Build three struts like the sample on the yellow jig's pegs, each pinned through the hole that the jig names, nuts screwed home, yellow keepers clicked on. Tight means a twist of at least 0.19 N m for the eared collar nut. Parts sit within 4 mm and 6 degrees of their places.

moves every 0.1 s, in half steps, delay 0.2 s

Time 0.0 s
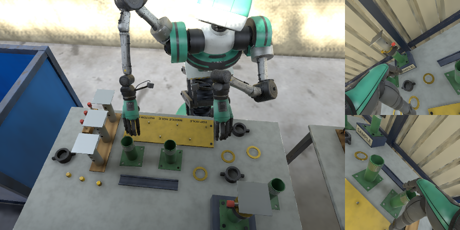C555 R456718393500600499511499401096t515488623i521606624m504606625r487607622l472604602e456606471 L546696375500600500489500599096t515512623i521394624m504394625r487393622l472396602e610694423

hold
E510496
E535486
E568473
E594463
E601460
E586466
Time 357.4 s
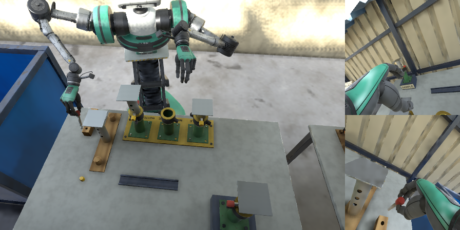C555 R375720413504591459473461412014t515533624i524563625m507561626r490542556l478542551e334641510 L503667419490584446465548581072t515496625i524410625m506410626r490460566l478461560e568682486

R507494511459498509500 L387498484488482531500
R509494511459496509500 L387498484488484531500
R511494511458496511500 L389500485486488531500
R509496511460498511500 L389502483486490531500e402506462
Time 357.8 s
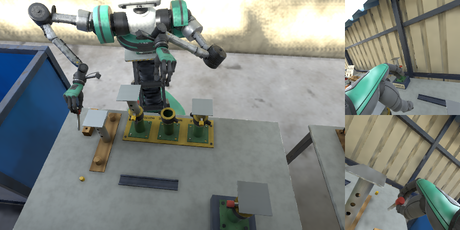C555 R376719414498576435478437426014t515533624i524563625m507561626r490542556l478542551e332648509 L480666415481576438444544571072t515496625i524410625m506410626r490460566l478461560e546684469

R509496511461498509500 L391506483486492529500e409506471
R507496509461498509500 L395508483486494529500e414508480
R507498509467498508500 L411512485487496525500e429512489
R505498507475498507500 L433510488490498519500
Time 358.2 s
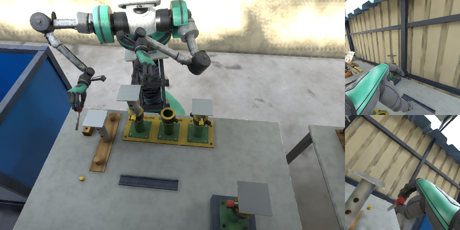C555 R378717416495555417485417446014t515533624i524563625m507561626r490542556l478542551e331659506 L458666411471565430431537562072t515496625i524410625m506410626r490460566l478461560e527686463

R503496504483498504500 L461506493495500511500
R504498502492500503500 L484504498
L498500502
hold
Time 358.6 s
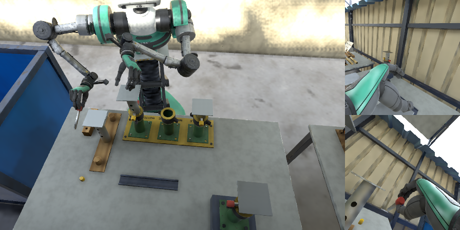C555 R379716417494541409489409460014t515533624i524563625m507561625r490542556l478542551e331665506 L445667409465557426426532559072t515496625i524410625m506410626r490460566l478461560e519687462

hold
B500499500
B497494502
B491486505
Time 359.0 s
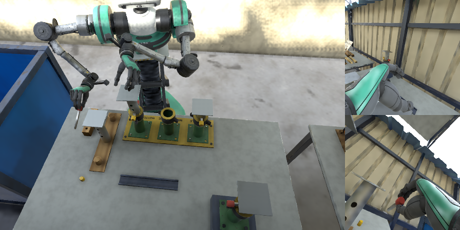C555 R379716417493541409489409460014t515533624i524563625m507561625r490542556l478542551e331665505 L445667409465557426426532559072t515496625i524410625m506410626r490460566l478461560e519687462

B485476508
B481470510
B480467511
B481469510
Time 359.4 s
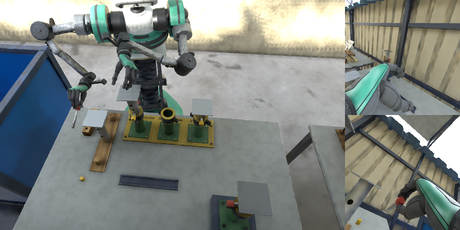C555 R373716419495541409490409460014t515533624i524563625m507561625r490542556l478542551e322665507 L439667413466557425425531558072t515496625i524410625m506410626r490460566l478461560e512687467

B486476508
B491486505
hold
hold
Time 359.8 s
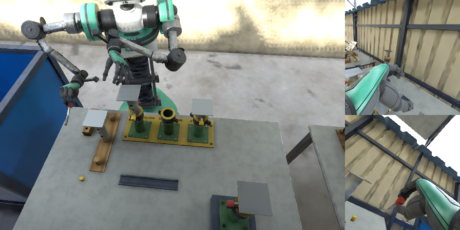C555 R364716422497541409491409460014t515533624i524563625m507561625r490542556l478542551e313665509 L430667418468557424424532556072t515496625i524410625m506410626r490460566l478461560e503687473

hold
hold
hold
hold
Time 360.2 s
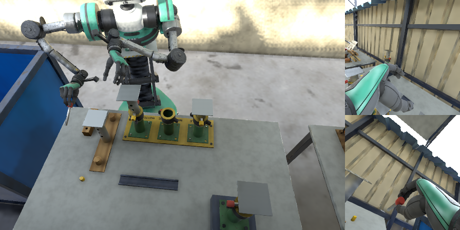C555 R365716422497541409491409459014t515533624i524563625m507561625r490542556l478542551e313665509 L431667418468557424424532556072t515496625i524410625m506410626r490460566l478461560e503687474

hold
hold
R502498502496500501500 L490496498499504504500
R501498504489500502500 L477490494497510506500
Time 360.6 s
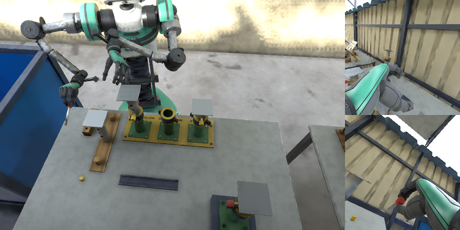C555 R365716422497541409491409459014t515533624i524563625m507561625r490542556l478542551e313665509 L431667418468557424424532556072t515496625i524410625m506410626r490460566l478461560e503687474

R503498505479498503500 L459488489496520512500
R505498507473498506500 L446492485495526519500
R509496510468498507500 L434508483494528525500e492524509
R509496510466498507500 L432530481494528527500e496532512
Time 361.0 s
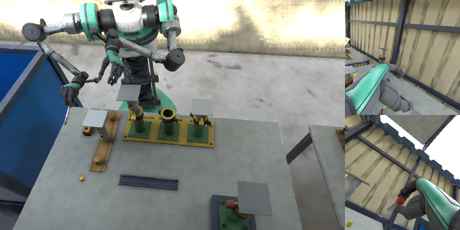C555 R365716423497530405494405471014t515533624i524563625m507561625r490542556l478542551e313670508 L423666416455552428428527564072t515496625i524410625m506410626r490460566l478461560e501689474

R509496510466498507500 L446566481493526529500e512552524
R509498510469498505500 L468596485493522529500e528570537
R507496507477498504500 L491614490495514532500e539574549
R505498505485498504500 L509620495495508532500e540574555
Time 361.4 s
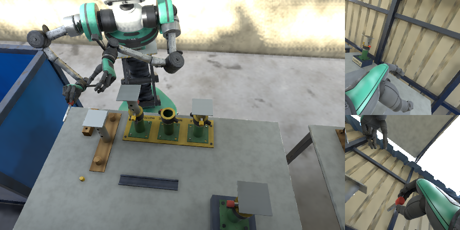C555 R367714425497507400498400493014t515533624i524563625m507561625r490542556l478542551e315680508 L411676412434539435436517575072t515496625i524410625m506410626r490460566l478461560e502698478

R502498502491500503500 L520620501495500530500e533570560
L526620504495492528500e523566560
R500498500498500500500 L526614504496486526500e507558556
L526608504496482522500e498550550
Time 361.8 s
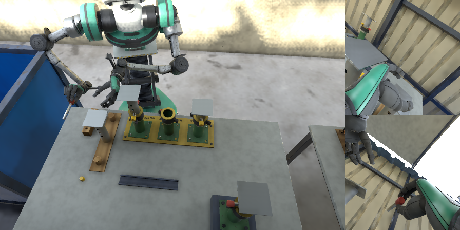C555 R368714425498500400500400500014t515533624i524563625m507561625r490542556l478542551e315683507 L414699412428522435434506575072t515496625i524410625m506410626r490460566l478461560e509713490

L517584505498488514500e496532536
L512556502
L506528501
R500500500 L502512500
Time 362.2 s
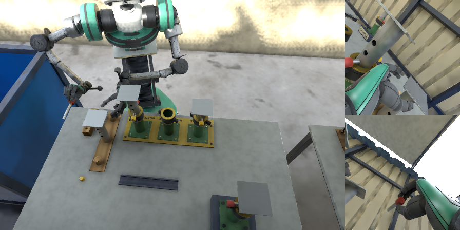C555 R367714425498500400500400500014t515533624i524563625m507561625r490542556l478542551e316683507 L418717412431514429428500570072t515496625i524410625m506410626r490460566l478461560e509720497

hold
hold
hold
L489502490
L475506480
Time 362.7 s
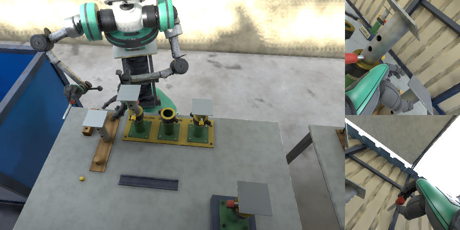C555 R367714425498500400500400500014t515533624i524563625m507561625r490542556l478542551e316683507 L418718412431514429428500570072t515496625i524410625m506410626r490460566l478461560e509720498

L457512467500502500500
L446514459e443488475
L446514457
L455510462
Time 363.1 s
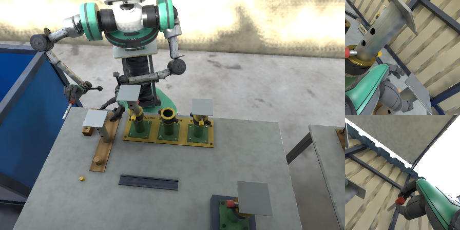C555 R367714425498500400500400500014t515533624i524563625m507561625r490542556l478542551e316683507 L412720407431514429429500570072t515496625i524410625m506410626r490460566l478461560e501719495

L467506468
L474504473e471480479
L484502485e485482481
L495500493
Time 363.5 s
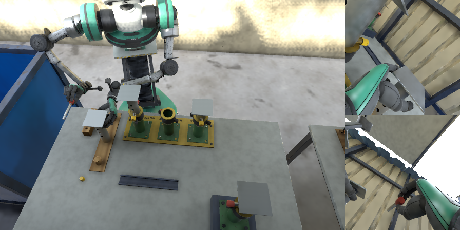C555 R367714425498500400500400500014t515533624i524563625m507561625r490542556l478542551e316683507 L403722400430514429429500570072t515496625i524410625m506410626r490460566l478461560e491716491

hold
Li500504500m500503499
Lt500497499i500506500m500505499
Lm500505500
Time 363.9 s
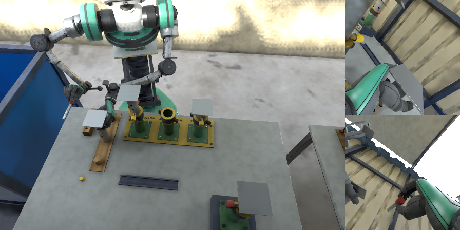C555 R368714425498500400500400500014t515533624i524563625m507561625r490542556l478542551e315683507 L402723398430514429429500570071t515496625i524410625m506410625r490460566l478461560e491715490

Lt500497499i500506500m500505500
Lt500495500i500506500m500505500
Lt500494500m500505500
Lt500494500i500505500m500505500
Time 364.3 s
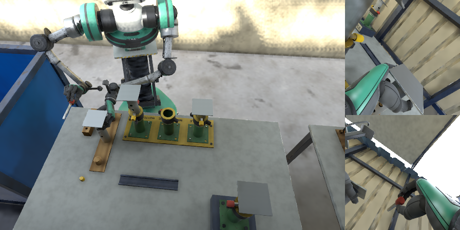C555 R367714425498500400500400500014t515533624i524563625m507561625r490542556l478542551e315683507 L402723398430514429429500570060t515492624i524418625m506417625r490460566l478461560e491715490

Lt500495500i500505500m500505500
Lt500495500i500505500m500505500
Lt500496500i500505500m500505500
Lt500496500i500505500m500504500
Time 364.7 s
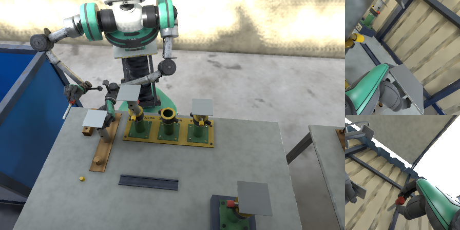C555 R367714425498500400500400500014t515533624i524563625m507561625r490542556l478542551e315683507 L402723398430514429429500570047t515486624i524424625m506423625r490460566l478461560e491715490

Lt500496500i500505500m500504500
Lt500496500i500499500m500499500
Lt500496500m500499500
Lt501487498i499507498m500506498r500500499l501499499
Lt502474494i498516497m500515496r500500497l501500497
Lt504463487i497522494m499520493
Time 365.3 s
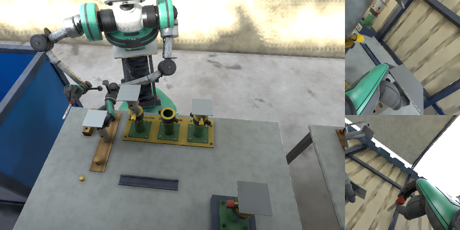C555 R367714425498500400500400500014t515533624i524563625m507561625r490542556l478542551e315683507 L402723398430514430429500570039t515480624i524426625m506425625r490460566l479461560e491715490

Li498520495r500500497l501500497
Lt504463486i498520494m499519493r500500497l501499497
hold
Lr500500497l500500498
Lt503464486r500499497l500500498
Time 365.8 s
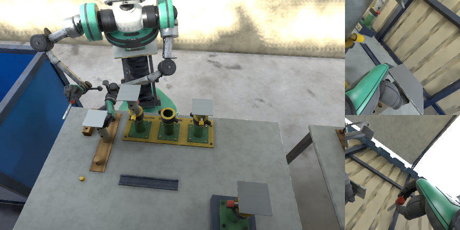C555 R367714425498500400500400500014t515533624i524563625m507561625r490542556l478542551e315683507 L402723398430514429429500570034t515478624i524429625m506428625r490460561l479461555e491715490

hold
hold
L499498504r500499498l500499498
hold
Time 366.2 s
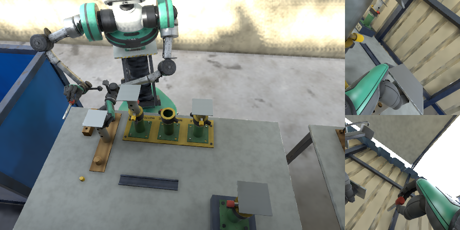C555 R367714425498500400500400500014t515533624i524563625m507561625r490542556l478542551e315683507 L402723398430514429429500570034t515478624i524429625m506428625r490459558l479460553e491715490

hold
Lr500499499l500499499
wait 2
L500480502e508486489
L500460502e514472476
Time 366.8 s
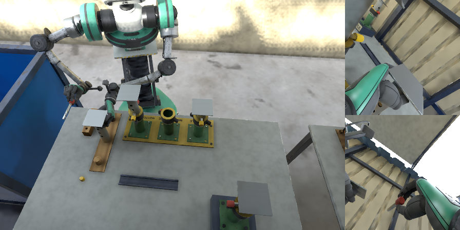C555 R367714425498500400500400500014t515533624i524563625m507561625r490542556l478542551e315683507 L402723398430513429429500570034t515478624i524429625m506428625r490458556l478459551e490715490

L500430500e518460466
L502412500e515460468
L504396499500496500500e511444459
R502494502 L505390495500490500500e501432456
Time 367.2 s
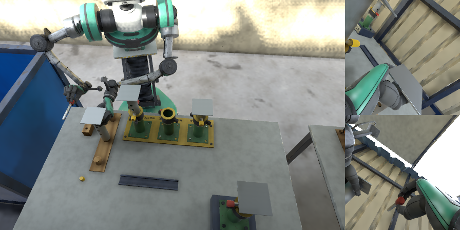C555 R367714425498500400500400500014t515533624i524563625m507561625r490542556l478542551e315683507 L402712398430513429429499570034t513478624i524430625m505428625r490458556l478459551e493709484

R501480494 L507386481498486500500t508463486r499499499e494418452
R502460486 L514388466500486498500e491412456
R510430477500498498500t502514496i499492498m499492497r500501500 L528390452500486498500e496414461
R519408471499494496500 L541398446500486500500e503418468
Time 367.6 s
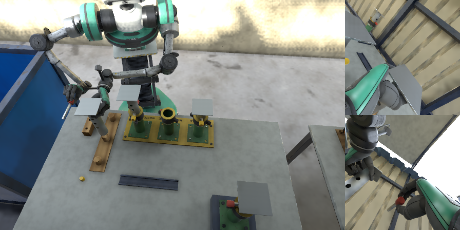C555 R367710423498500400500400500014t515533624i524563625m507561625r490542556l478542551e315681507 L404692394436513424423500564034t512478624i524430625m505428625r490457556l478459551e493694476

R533394471497490493500 L556410442500486500500e518426479
R543392475498486489500 L570420443500488500500t509463486e524454488
R556396483498486488500 L585434451500490500500e535494500
R566402491498486488500 L599448464500492500500
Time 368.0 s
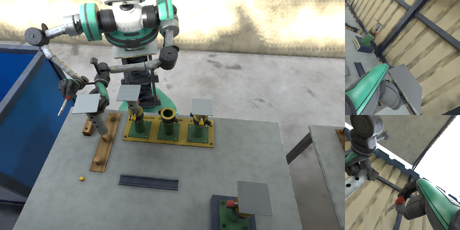C555 R373691417504500400495400500014t516533625i524563626m506559625r490543556l478542551e314672507 L414674382444513419418499557034t512478624i524430625m506428625r490457556l478459551e495680471

R581410501498486488500 L609458479500494500500
R592422509498486489500 L616468495498494498500
R600436518498488489500 L617482513
R606448523498490488500 L615488527500496500500e589530537
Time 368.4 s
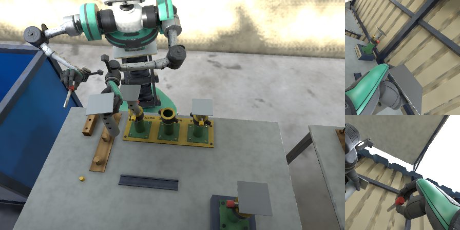C555 R389674416513499401487401499013t516533625i524563626m506559625r490543556l478542551e315676504 L435666376448514416415499553034t513478624i524430625m506428625r490457556l478459551e508682473

R608460532498490488500 L611496538e590530545
R610472536496490487500 L608500548e595522552
R611486542496490487500e588604447 L604504556e599514561
R611496542498492488500e601596452 L601506563e596508570
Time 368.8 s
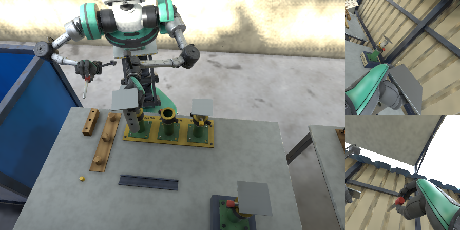C555 R411665421519497402478402499013t516533625i524563626m506559625r490543556l478542551e326696494 L458666382449514415414499551034t513478624i524430625m506428625r490457556l478459551e526687481

R610504546498494488500m500494498e608584461 L598508569e592504580
R608514548498494488500e612576472 L594512572e589498588
R607524550498494488500e612568484 L587514575e582492592
R603530549498494489500e611558492 L579514574e574486595
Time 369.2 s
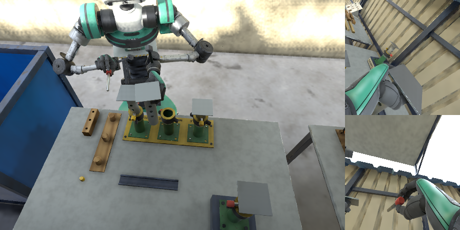C555 R434666429523494403470405499014t516533625i524563626m506559626r490543556l478542551e347714486 L478669395449514415414499551034t513478624i524430625m506428625r490457556l478459551e545689497

R601534551e603546501 L559512560t509463486m500519494e554484580
R599542551498498498500e598536506 L540510541e535486556
R595548550e591530513 L519502521e517490531
R591556549e586524518 L507500509e506496513
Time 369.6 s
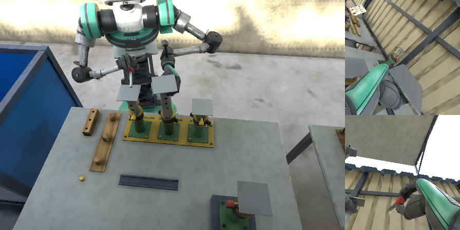C555 R455674439524492403465406499014t516533625i524563626m506559626r490543556l478542551e369724486 L491672407449513415414499551034t514478624i524430625m506428625r490457556l478459551e557686513

R585564548e579520523 Le502498502
R582570546t500514496i499492497e573516526
R576578543e568514529
R569584540e562510530
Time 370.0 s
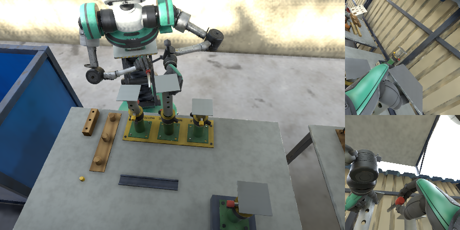C555 R473687448524491403465406499013t516533625i524563626m506559626r490543556l478542551e385729490 L492673408449514415414499551034t515478624i524430625m506428625r490457556l478459551e557686514

R555594535e552508531
R542594527
R525578518
R513554508
